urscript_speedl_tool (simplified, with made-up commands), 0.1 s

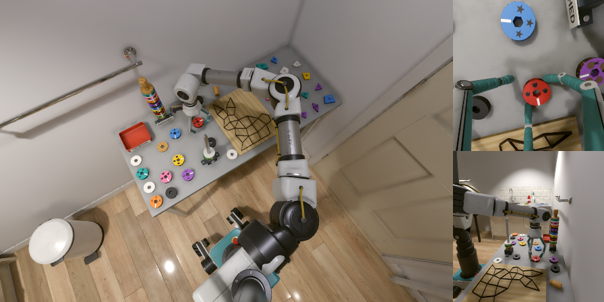R -150 946 501, 0 100 0, 26 0 97, 64, tips 0 -38 199, 34 19 200, -34 19 200. Camera 1722, 0 93 36, 100 0 0

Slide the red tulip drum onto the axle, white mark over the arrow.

speedl(in_tool([0.000, 0.000, 0.000, 0.00, 0.00, 0.00]), a=5)
rq_move(174)
set_thumb([0.000, 0.031, -0.005])
set_index([-0.042, -0.020, -0.010])
set_middle([0.051, -0.032, -0.015])
